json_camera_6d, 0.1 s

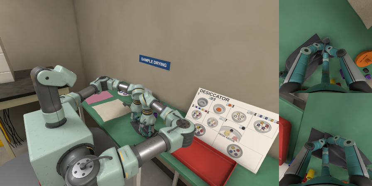R 56 257 844, 6 94 34, -63 -23 74, 5, tips 0 -4 147, 12 7 142, -12 6 147. L -23 187 980, -7 84 55, -32 -54 78, 4, tips 0 5 148, 11 -6 148, -12 -6 147. Base. Camera 616, 3 -90 -44
{"right": {"position": [0.056, 0.257, 0.844], "rotation": [-0.777, 0.256, -0.576, -0.627, -0.229, 0.744], "gripper": 0.005, "thumb": [0.000, -0.004, 0.147], "index": [0.012, 0.007, 0.142], "middle": [-0.012, 0.006, 0.147]}, "left": {"position": [-0.023, 0.187, 0.980], "rotation": [-0.943, 0.123, -0.308, -0.324, -0.536, 0.780], "gripper": 0.004, "thumb": [0.000, 0.005, 0.148], "index": [0.011, -0.006, 0.148], "middle": [-0.012, -0.006, 0.147]}, "base": [0.000, 0.000, 0.000]}

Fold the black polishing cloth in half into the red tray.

{"right": {"position": [0.059, 0.247, 0.840], "rotation": [-0.771, 0.259, -0.582, -0.635, -0.245, 0.733], "gripper": 0.003, "thumb": [0.000, 0.010, 0.140], "index": [0.011, 0.006, 0.141], "middle": [0.005, -0.003, 0.138]}, "left": {"position": [-0.025, 0.178, 0.976], "rotation": [-0.931, 0.136, -0.338, -0.357, -0.520, 0.776], "gripper": 0.000, "thumb": [0.000, -0.011, 0.140], "index": [-0.005, 0.003, 0.138], "middle": [0.005, 0.003, 0.138]}, "base": [0.000, 0.000, 0.000]}
